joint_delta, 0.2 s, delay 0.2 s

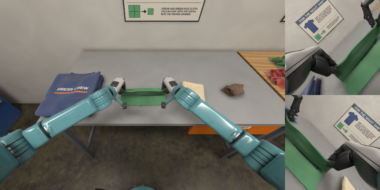R joints 37 26 -47 95 -1 -47 46, 604 -121 911, 44 9 -89, 87 19 45, 0, tips 15 40 125, 22 51 126, 4 49 125. L joints 45 30 -59 96 -2 -49 59, 600 107 911, 44 -10 -89, -87 19 -45, 0, tips 17 -38 125, 21 -48 125, 4 -47 125. Torso joints 345. Base. Head 0 49. Camera 133 0 1399, 66 0 -75, 0 -100 0

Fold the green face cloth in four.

R406488533504354588563500t506540477i496472485m502486492 L412498520503334559582500t504460478i496527484m502513492 B500500500
